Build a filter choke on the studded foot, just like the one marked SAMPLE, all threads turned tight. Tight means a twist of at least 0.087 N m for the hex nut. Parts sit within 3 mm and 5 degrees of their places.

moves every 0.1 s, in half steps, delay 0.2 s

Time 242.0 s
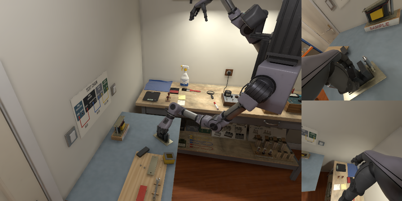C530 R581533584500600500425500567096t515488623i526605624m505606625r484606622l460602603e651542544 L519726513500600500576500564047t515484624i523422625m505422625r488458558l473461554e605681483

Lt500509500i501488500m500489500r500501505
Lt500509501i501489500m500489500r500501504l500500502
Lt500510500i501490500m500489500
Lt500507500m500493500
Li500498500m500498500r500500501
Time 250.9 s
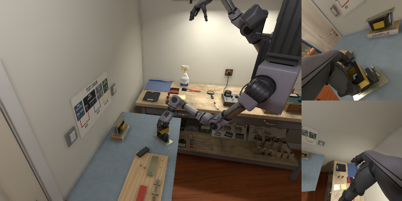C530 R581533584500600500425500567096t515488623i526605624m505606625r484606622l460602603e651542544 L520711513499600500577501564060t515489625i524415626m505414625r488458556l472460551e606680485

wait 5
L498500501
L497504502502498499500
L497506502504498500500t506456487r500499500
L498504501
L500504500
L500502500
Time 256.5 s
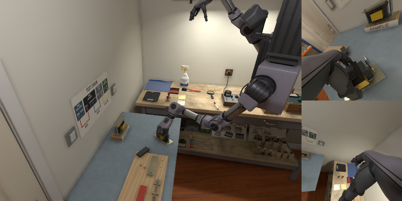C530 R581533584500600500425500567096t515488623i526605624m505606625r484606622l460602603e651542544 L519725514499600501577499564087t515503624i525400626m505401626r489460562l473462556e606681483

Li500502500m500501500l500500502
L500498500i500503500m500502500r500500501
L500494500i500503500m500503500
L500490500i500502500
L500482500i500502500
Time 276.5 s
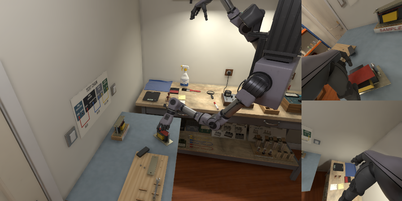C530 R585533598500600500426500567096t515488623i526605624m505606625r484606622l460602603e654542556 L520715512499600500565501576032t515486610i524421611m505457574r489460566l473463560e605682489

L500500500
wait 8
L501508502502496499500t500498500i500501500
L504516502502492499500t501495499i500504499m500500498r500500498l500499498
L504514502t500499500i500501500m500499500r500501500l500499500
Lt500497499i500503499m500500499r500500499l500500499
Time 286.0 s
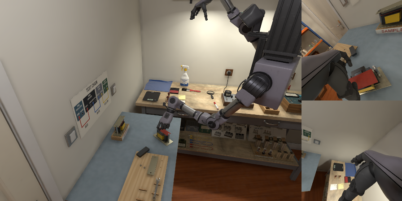C530 R585533598500600500426500567096t515488623i526605624m505606625r484606622l460602603e654542556 L521715513500600500564500577030t515484609i524423610m505456574r489460566l473463560e605682490

hold
hold
hold
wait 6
L500508500
L500518500500502500500
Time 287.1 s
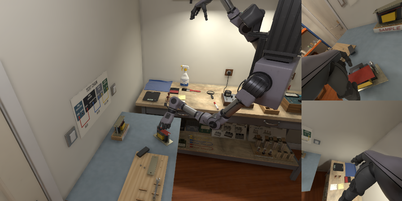C530 R585533598500600500426500567096t515488623i526605624m505606625r484606622l460602603e654542556 L522716514500600500565500576030t515484609i524423610m505456574r489460566l473463560e606682490

L500528500
L500530500
L500524500
L501516497
L495508496
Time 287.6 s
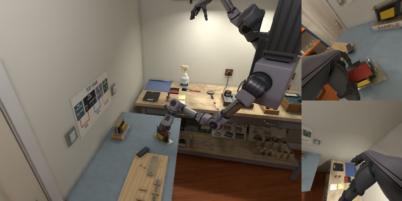C530 R585533598500600500426500567096t515488623i526605624m505606625r484606622l460602603e654542556 L522722514500600500566500575030t515484609i524423610m505456574r489460566l473463560e607683489

L490504492
L488500491
L489500490
L489500490
L490500492
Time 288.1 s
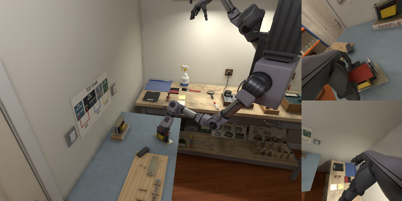C530 R585533598500600500426500567096t515488623i526605624m505606625r484606622l460602603e654542556 L520723513500600500566500575030t515484609i524423610m505456574r489460566l473463560e605683488

L499498498
L509498507
hold
hold
L500500500
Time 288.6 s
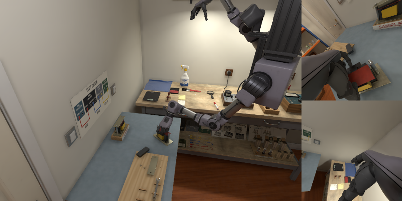C530 R585533598500600500426500567096t515488623i526605624m505606625r484606622l460602603e654542556 L520723512500600500566500575030t515484609i524423610m505456574r489460566l473463560e605683488

hold
hold
L500502500
hold
L501504502
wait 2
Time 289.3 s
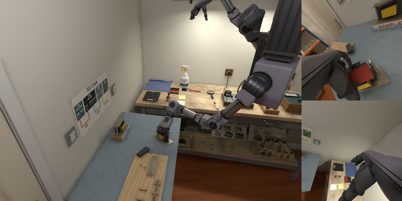C530 R585533598500600500426500567096t515488623i526605624m505606625r484606622l460602603e654542556 L520723512500600500566500575030t515484609i524423610m505456574r489460566l473463560e606683488

hold
Lt500497500i500503500
Lt500496500i500505500
Lt500496500
Lt500494500i500505500
Li500505500
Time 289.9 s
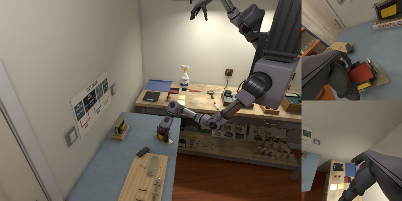C530 R585533598500600500426500567096t515488623i526605624m505606625r484606622l460602603e654542556 L520724513500600500566500575024t515481608i523428609m505456574r489460566l473463560e606683488

Li500505500
Lt500498500i500505500
Lt500498500i500499500
L500502500t500497500i500499500
Lt500497500
Lt500497501
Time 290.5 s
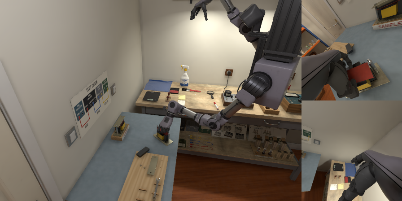C530 R585533598500600500426500567096t515488623i526605624m505606625r484606622l460602603e654542556 L520723513500600500566500575018t516476608i523431610m505456574r489460566l473463560e606683488

hold
Lt500497501
Lt500497500
hold
hold
hold
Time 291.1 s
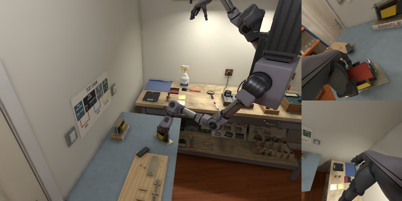C530 R585533598500600500426500567096t515488623i526605624m505606625r484606622l460602603e654542556 L520723513500600500566500575015t515473608i523430610m505456574r489460566l473463560e605683488

hold
Lt500503500i500501499
Lt501501500i500504499m500500498r500500499l500500499
Lt501499499i500505498m500500497r500500497l500500497
Lt500498500m500500497
Li500504499m500500497r500500497
Lt500498500m500500497r500500497l500500498
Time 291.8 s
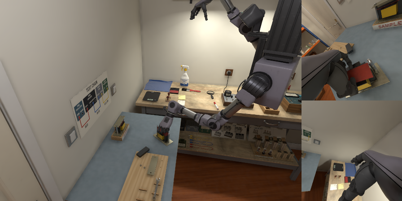C530 R585533598500600500426500567096t515488623i526605624m505606625r484606622l460602603e654542556 L520724513500600500566500575011t516471607i523434608m505456572r489460563l473463557e605683488

Lm500500497l500500498
Lt500498500i500502500m500500497r500500497l500500498
Lt500498500i500502500m500500497r500499498l500499498
Lt500498500i500502500m500500497r500499498l500499498
Lt500498500i500503499
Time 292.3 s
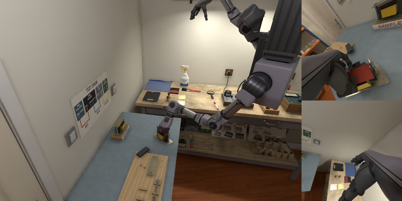C530 R585533598500600500426500567096t515488623i526605624m505606625r484606622l460602603e654542556 L520724513500600500566500575008t516469607i522436609m505456567r489460559l473463554e605683488

L500498500t500500501i500501499
L500494500t500507502i501494501m500500503r500500503l500500502
L500484500t499514501i501487501m500500506r500501506l500501505
L500470500t499514501i501486501m500500506r500500507
L500462500t500511501m500500506r500500505l500500504
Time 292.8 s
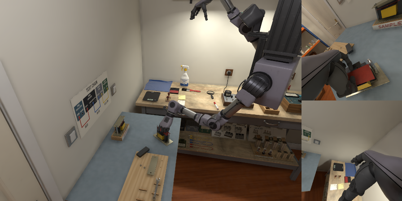C530 R585533598500600500426500567096t515488623i526605624m505606625r484606622l460602603e654542556 L520722513500600500566500575015t516474609i523432609m505457568r489460561l473462555e605683488

L500462500t500505500
L500470500
hold
hold
L500500500
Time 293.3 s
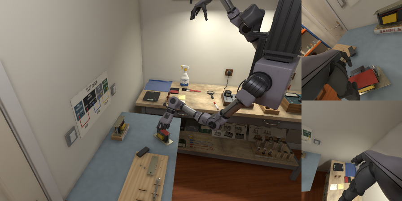C530 R585533598500600500426500567096t515488623i526605624m505606625r484606622l460602603e654542556 L520715513500600500566500575029t515484609i524423609m505457574r489460566l473462559e605682489

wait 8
Lt500501501i500499503m500500501
Lt500504507i500493510m500499512
Lt500513514i501482515m500486535
Lt500523513i502478512m500463546
Lt500523507i502482505m500442537
Li501492501m500455517
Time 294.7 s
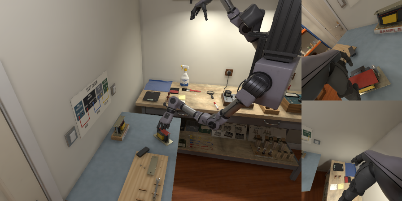C530 R585533598500600500426500567096t515488623i526605624m505606625r484606622l460602603e654542556 L520715513500600500566500575047t515492619i525409623m505452598r489460566l473462559e604682489

Li500495499m500473502
Lm500488500
Lt500501500m500493500
hold
hold
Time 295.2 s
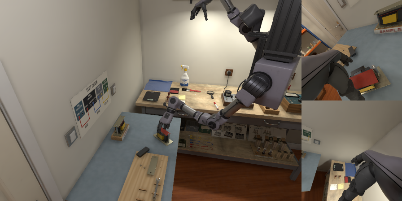C530 R585533598500600500426500567096t515488623i526605624m505606625r484606622l460602603e654542556 L520715513500600500566500575096t515512623i526396625m505394625r489460566l473462559e604682489

hold
L514500520
L528502539499500498500
L537506550498500497500
L536508549495500496500
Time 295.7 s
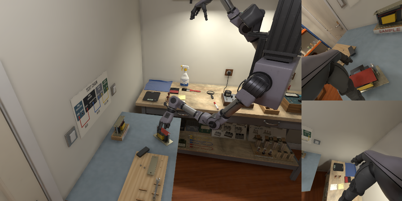C530 R585533598500600500426500567096t515488623i526605624m505606625r484606622l460602603e654542556 L523715516500600500566500575096t515512623i526396625m505394625r489460566l473462559e607682492

L530512538
L519514524
L508510509499500498500
L502504503
hold
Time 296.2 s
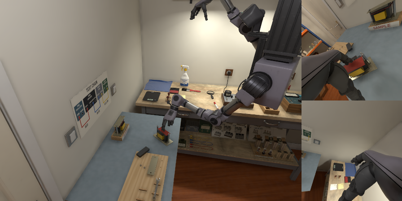C530 R585533598500600500426500567096t515488623i526605624m505606625r484606622l460602603e654542556 L529717525503600497566500575096t515512623i526396625m505394625r489460566l473462559e611681498

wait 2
L499502498
L499506498
L500508500
L500506500
L500506500
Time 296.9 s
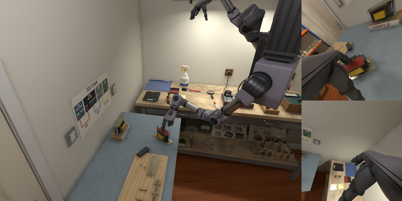C530 R585533598500600500426500567096t515488623i526605624m505606625r484606622l460602603e654542556 L529718525503600497566500575096t515512623i526396625m505394625r489460566l473462559e611681498

hold
L500504500
hold
L500504500
L500500500
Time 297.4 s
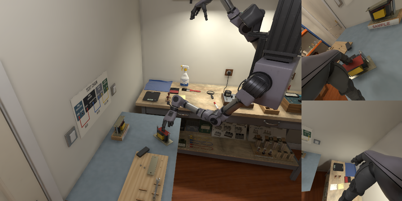C530 R585533598500600500426500567096t515488623i526605624m505606625r484606622l460602603e654542556 L529719525503600497566500575096t515512623i526396625m505394625r489460566l473462559e611681498

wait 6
L500502500
L500502500500498500500
L499504498
L496504498500498500500
L496502498502498499500
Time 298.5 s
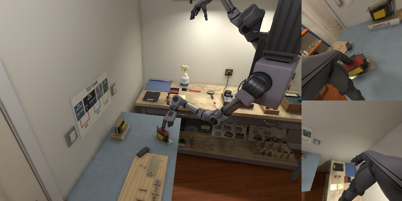C530 R585533598500600500426500567096t515488623i526605624m505606625r484606622l460602603e654542556 L529719524503600497565501576096t515512623i526396625m505394625r489460566l473462559e610680498

L496502498502496499500
L495502496
L495504496500498500500
L495504496500498500500
L496502498502496499500
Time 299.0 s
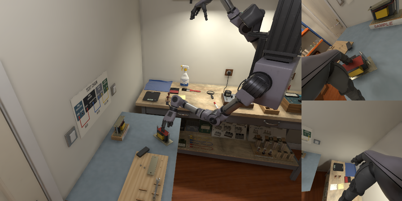C530 R585533598500600500426500567096t515488623i526605624m505606625r484606622l460602603e654542556 L528719524502600497563501578096t515512623i526396625m505394625r489460566l473462559e609680498

L498502497
L498502497502498499500
hold
hold
Lm500500501
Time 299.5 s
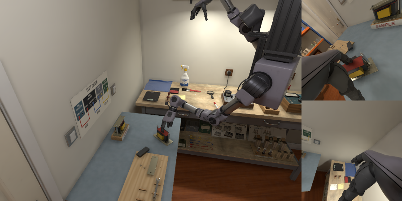C530 R585533598500600500426500567096t515488623i526605624m505606625r484606622l460602603e654542556 L527719523502600498561500579096t515512623i526396625m505394626r489460566l473462559e608680498

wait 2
L500498500
L500496500
L500488500
L500480500m500500499
L500472500
L500470500
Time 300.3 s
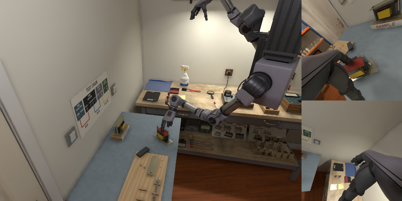C530 R585533598500600500426500567096t515488623i526605624m505606625r484606622l460602603e654542556 L527717523503600498561500579096t515512623i526396625m505394626r489460566l473462559e608680498

L500480500
L500492500
hold
hold
hold
hold
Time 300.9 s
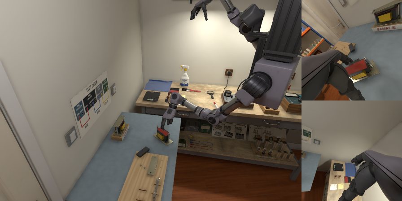C530 R585533598500600500426500567096t515488623i526605624m505606625r484606622l460602603e654542556 L527713523503600498561500579096t515512623i526396625m505394625r489460566l473462559e607679499

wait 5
L503510505
L508520509
L511526510
L508522509
hold
hold
L500500500
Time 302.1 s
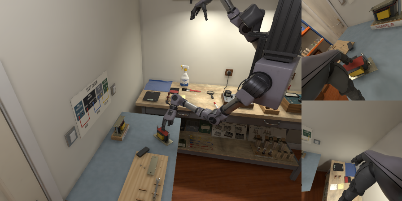C530 R585533598500600500426500567096t515488623i526605624m505606625r484606622l460602603e654542556 L529718525503600498561500579096t515512623i526396625m505394625r489460566l473462559e609679499

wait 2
L500502500
L499506498
L499506498
L500504500
L501504502
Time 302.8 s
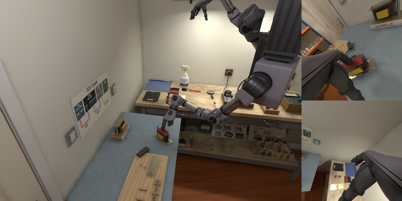C530 R585533598500600500426500567096t515488623i526605624m505606625r484606622l460602603e654542556 L528719525503600498561500579096t515512623i526396625m505394625r489460566l473462559e609680499

L500504500
L500504500
hold
L500504500
L500500500
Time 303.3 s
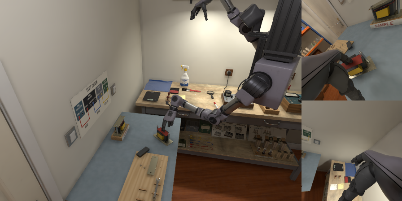C530 R585533598500600500426500567096t515488623i526605624m505606625r484606622l460602603e654542556 L529719525503600498561500579096t515512623i526396625m505393625r489460566l473462559e609680499

Lm500500501
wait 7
L502502499
L499504498500498500500
Lm500500499
L497502499500496500500
L496502498502496499500
